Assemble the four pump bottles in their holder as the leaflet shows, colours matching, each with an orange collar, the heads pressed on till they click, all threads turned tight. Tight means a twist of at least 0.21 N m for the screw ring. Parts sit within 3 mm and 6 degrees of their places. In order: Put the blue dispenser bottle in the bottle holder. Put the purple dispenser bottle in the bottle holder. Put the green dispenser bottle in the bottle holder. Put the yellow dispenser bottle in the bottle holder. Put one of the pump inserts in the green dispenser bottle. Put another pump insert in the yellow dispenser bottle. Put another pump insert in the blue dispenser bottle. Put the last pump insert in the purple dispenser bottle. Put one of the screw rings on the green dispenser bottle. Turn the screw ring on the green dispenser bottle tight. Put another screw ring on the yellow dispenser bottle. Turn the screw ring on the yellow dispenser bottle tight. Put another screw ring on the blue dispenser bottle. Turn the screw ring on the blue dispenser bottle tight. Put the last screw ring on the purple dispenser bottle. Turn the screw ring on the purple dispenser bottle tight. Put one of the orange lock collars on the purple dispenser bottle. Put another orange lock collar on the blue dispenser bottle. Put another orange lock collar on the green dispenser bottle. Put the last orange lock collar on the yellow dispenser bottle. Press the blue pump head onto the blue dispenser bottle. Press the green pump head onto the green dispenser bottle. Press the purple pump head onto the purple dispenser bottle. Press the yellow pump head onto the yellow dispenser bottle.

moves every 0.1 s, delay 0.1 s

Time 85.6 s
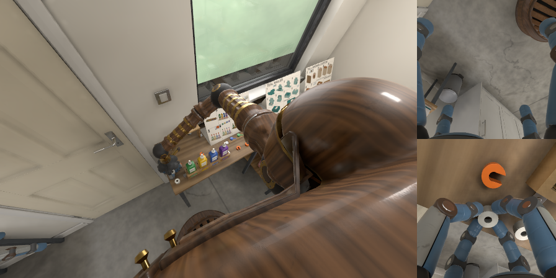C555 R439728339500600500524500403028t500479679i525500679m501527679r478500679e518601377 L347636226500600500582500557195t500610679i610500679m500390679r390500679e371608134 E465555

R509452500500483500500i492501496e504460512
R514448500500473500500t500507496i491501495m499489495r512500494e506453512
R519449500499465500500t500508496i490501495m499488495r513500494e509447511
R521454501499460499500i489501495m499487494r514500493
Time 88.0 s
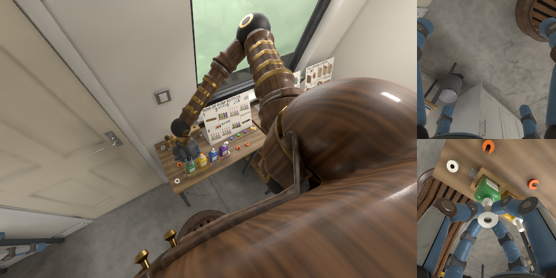C555 R472683340500600500594500535028t500479679i524500678m500527679r477500680e538546385 L347636226500600500582500557195t500610679i610500679m500390679r390500679e370608134 E465555

R501515500500496501500t500507497i491501496m499488494r512500494e493510501
R501516500t500505497i493501497m499490495r510500495e494512501
R501515500t500506497r511500495e495513501
R502514499r510500495e496513501
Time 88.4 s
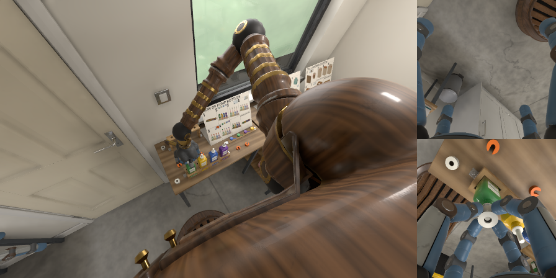C555 R472690340499600500591501542028t500479679i524500678m501526679r478500680e536550385 L347636226500600500582500557195t500610679i610500679m500390679r390500679e370608134 E465555

R502512500e498512501
R501509500e499510501
R501504500e499507500
hold
